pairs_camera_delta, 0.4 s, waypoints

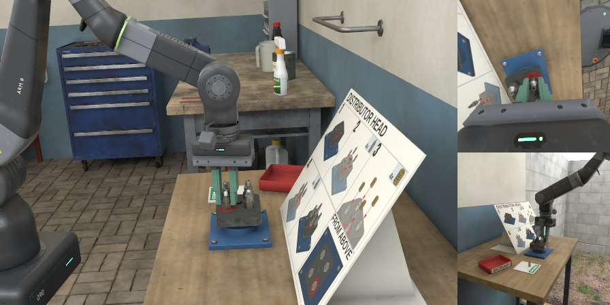R -4 88 981, 6 95 32, -98 0 20, 18. Base. Camera 475, -5 -95 -31

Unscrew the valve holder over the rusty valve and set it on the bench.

position x=+0 y=+0 z=+0 rotation rx=-2.7 ry=-48.7 rz=-16.0 grip=-18 | base forward=+0 left=+0 turn_left=+0.0
